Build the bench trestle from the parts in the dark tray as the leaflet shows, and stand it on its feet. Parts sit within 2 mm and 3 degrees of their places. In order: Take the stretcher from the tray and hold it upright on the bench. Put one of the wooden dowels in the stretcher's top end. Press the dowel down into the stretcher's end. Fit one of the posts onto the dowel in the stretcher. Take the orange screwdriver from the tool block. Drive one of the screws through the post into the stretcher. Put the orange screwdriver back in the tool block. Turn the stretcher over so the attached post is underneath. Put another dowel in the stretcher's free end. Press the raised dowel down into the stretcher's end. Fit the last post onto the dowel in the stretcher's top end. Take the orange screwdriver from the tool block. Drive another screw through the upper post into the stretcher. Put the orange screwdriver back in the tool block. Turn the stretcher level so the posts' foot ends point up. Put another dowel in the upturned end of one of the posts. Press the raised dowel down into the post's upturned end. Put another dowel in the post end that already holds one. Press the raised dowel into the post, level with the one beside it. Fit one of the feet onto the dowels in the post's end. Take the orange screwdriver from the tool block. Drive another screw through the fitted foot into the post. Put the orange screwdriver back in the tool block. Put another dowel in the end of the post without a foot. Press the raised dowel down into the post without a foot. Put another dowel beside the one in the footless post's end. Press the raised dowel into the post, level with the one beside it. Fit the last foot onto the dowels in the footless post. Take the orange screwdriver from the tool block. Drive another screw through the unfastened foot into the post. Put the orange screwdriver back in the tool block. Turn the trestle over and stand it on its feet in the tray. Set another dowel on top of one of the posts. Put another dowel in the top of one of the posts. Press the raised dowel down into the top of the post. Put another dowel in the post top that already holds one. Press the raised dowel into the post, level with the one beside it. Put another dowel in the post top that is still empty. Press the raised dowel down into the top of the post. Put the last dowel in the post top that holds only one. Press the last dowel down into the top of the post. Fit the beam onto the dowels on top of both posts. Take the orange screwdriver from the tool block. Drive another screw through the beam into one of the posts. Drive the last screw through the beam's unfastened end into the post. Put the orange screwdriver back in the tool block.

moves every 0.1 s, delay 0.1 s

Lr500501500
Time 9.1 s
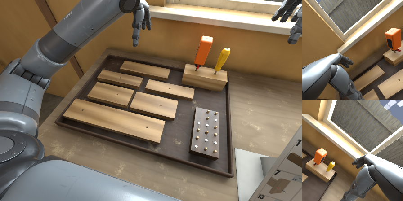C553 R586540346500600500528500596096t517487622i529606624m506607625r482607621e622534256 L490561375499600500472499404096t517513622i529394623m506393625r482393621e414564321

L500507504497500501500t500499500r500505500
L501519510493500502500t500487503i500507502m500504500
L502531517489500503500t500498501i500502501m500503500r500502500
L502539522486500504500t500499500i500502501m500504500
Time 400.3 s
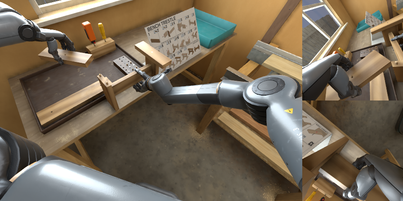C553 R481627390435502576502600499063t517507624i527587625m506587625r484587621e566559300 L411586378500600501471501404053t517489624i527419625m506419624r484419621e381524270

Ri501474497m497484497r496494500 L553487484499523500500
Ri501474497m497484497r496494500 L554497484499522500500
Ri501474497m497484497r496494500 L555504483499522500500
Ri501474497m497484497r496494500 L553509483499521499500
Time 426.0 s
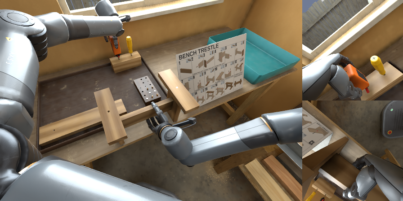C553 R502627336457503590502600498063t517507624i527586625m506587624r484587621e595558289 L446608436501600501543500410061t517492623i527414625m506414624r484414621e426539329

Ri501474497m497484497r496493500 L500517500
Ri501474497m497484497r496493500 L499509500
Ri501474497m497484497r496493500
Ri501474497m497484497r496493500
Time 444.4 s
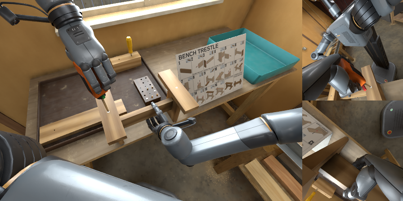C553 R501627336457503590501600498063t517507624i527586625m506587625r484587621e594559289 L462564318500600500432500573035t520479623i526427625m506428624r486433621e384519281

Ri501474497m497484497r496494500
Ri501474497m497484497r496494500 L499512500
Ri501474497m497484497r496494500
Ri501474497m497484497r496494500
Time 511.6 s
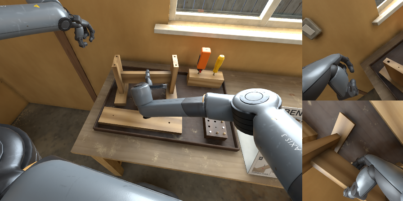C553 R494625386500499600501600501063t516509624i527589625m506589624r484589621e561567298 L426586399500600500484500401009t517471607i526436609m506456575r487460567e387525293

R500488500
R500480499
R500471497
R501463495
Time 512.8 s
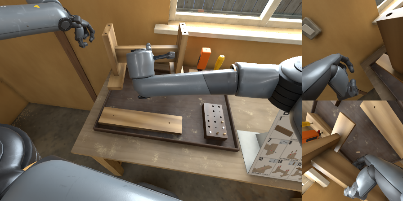C553 R496583380500500600501600500063t516511624i528590625m506591624r483591621e573546300 L426586399500600500484500401009t517471607i526436609m506456575r487460567e388525292

R522454490
R529457489
R538464489
R544471489t507546487i497468496m500479498
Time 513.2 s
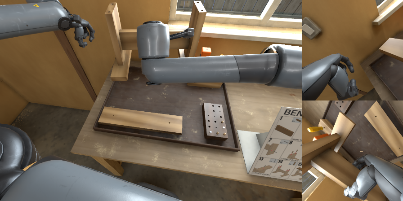C553 R507565375500500600501600500063t516511624i528590625m506591624r483591621e582536296 L426586399500600500484500401009t517471607i526436609m506456575r487460567e388525292

R549477489
R551481490
R551484490
R551486490
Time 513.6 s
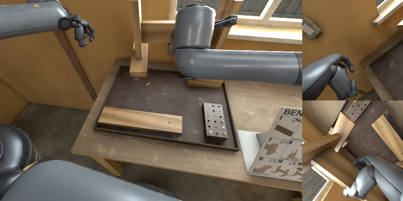C553 R527557371500500600501600500063t517511624i528590625m506591625r483591621e599533285 L426586399500600500484500401009t517471607i526436609m506456575r487460567e387525292

R551487489501501500500
R551489489501502500500
R551490490e525493459
R551492491500502500500e522492458
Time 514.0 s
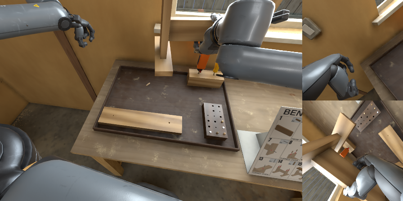C553 R549553367501500600501600500063t517511624i528590625m506591625r483591621e614531269 L426586399500600500484500401009t517471607i526436609m506456575r487460567e387525292

R550493491500503500500e519495459
R551495491500503501500e514495460
R551496491501503501500e511494460
R550496491501503500500e508494462
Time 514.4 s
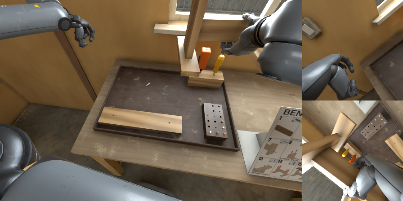C553 R572552364505500600501600500063t517511624i528590625m506591625r483591621e622529251 L426586399500600500484500401009t517471607i526436609m506456575r487460567e387525292

R550497490500503500500e505494464
R551497491500503500500e503494466
R550496491500503500500e501494470
R548496491500503500500e500495473
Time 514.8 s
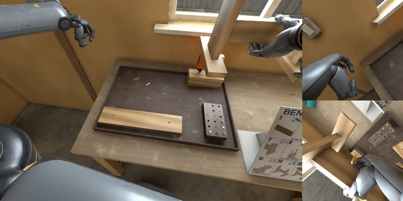C553 R594552361509500600501600500063t517511624i528590625m506591625r483591621e624526236 L426586399500600500484500401009t517471607i526436609m506456575r487460567e387525292

R538496492501503500500e499496480
R525496494
R512497497500501500500
hold
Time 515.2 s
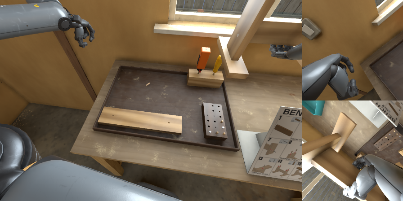C553 R610552359512499599501600501063t517511624i528590625m506591625r483591621e624525227 L426586399500600500484500401009t517471607i525436609m506456575r487460567e387525293

hold
hold
hold
hold
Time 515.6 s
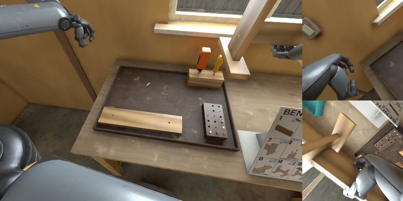C553 R610552359512500599501600500063t517511624i528590625m506591625r483591621e624525226 L426586399500600500484500401009t517471607i525436609m506456575r487460567e387525292

R498496497
R497495497
hold
hold
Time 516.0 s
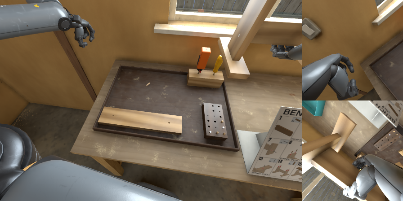C553 R610551359512500599501600500063t517511624i528590625m506591625r483591621e624525226 L426586399500600500484500401009t517471607i526436609m506456575r487460567e387525292

hold
L511510499500495500500
L524521499500490500500i500502499
L534531499500486500500t501496499i500505498m500500498r500500498
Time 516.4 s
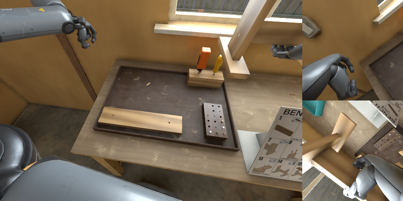C553 R610551359512499599501600500063t517511624i528590625m506591625r483591621e624524226 L430589399500600499489499401009t517471607i525436609m506456575r487460567e388525294

L541536499500483500500t500499500i500502499m500501500r500501500
L543538499501482500500i500499501m500500501r500500501
L544537499501482499500m500500501r500500501
Rt504546486m500479496 L544538498501482499500
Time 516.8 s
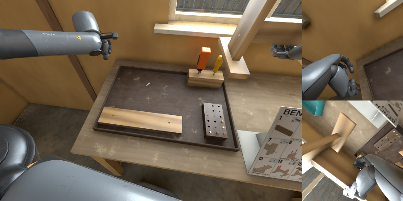C553 R610551359512500599501600500063t517511624i528590625m506591625r483591621e624524226 L447605399499600500514500401006t517470607i525438609m506456575r487460567e393532305

L543537499500482500500e534523535
L543537499500482500500e538523533
Re500500500 L544537499501482500500e542527530
L543537498501482500500e546530526
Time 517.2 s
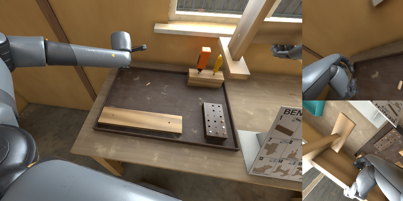C553 R610551359512500599501600500063t516511624i528590625m506591625r483591621e624524226 L466621399500600499540500408007t517470607i525437609m506456575r487460567e407542320

L544537498501482499500e552530523
L543537498500482499500
L541536498500483500500
L531527499501487500500
